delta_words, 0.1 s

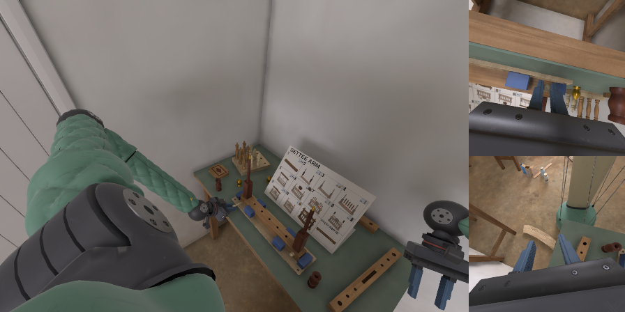R 484 585 166, -28 74 -61, -91 0 42, 46. L -13 798 605, 68 55 48, -58 0 82, 14. Base. Camera 834, 0 62 79, 100 0 0

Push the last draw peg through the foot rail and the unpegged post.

R right 0 L right 2 away 1 close 14 B500500500
